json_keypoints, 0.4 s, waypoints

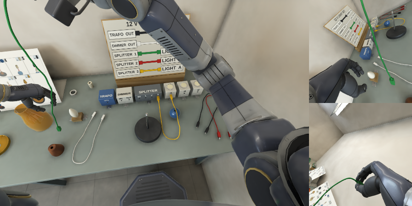R 474 199 588, 42 72 -55, 27 47 84, 6, tips 16 35 124, 23 56 125, 6 57 125, -10 42 56, -22 42 51. L 480 400 186, -1 -1 -100, -65 76 0, 28, tips 15 -25 124, 23 -68 126, 6 -68 125, -10 -40 66, -21 -39 60. Base. Camera 103 -7 688, 54 -8 -84, -14 -99 0
{"right": {"points": [423.8, 112.2, 654.0, 470.8, 192.8, 577.4, 478.0, 205.3, 599.5], "thumb": [15.7, 35.3, 124.2], "index": [23.1, 55.9, 125.2], "middle": [6.0, 57.3, 125.4], "ring": [-10.4, 42.5, 55.9], "little": [-21.7, 41.5, 51.3]}, "left": {"points": [480.7, 401.5, 306.1, 464.1, 418.0, 186.0, 494.9, 381.8, 186.2], "thumb": [14.9, -25.5, 124.4], "index": [23.5, -68.0, 125.5], "middle": [6.3, -68.1, 125.1], "ring": [-9.7, -40.1, 66.1], "little": [-21.0, -38.7, 59.9]}, "base": [0.0, 0.0, 0.000]}

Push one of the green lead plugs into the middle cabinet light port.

{"right": {"points": [441.1, 82.1, 653.6, 488.8, 164.8, 580.2, 494.2, 174.2, 597.0], "thumb": [17.2, 51.4, 118.5], "index": [21.8, 48.5, 122.5], "middle": [5.6, 48.6, 121.4], "ring": [-10.6, 42.8, 55.5], "little": [-21.3, 41.5, 51.3]}, "left": {"points": [480.7, 401.1, 306.2, 464.2, 417.6, 186.2, 494.8, 381.6, 186.3], "thumb": [15.0, -25.4, 124.4], "index": [23.5, -67.3, 125.5], "middle": [6.3, -67.7, 125.1], "ring": [-9.7, -40.1, 65.4], "little": [-20.7, -38.6, 60.0]}}
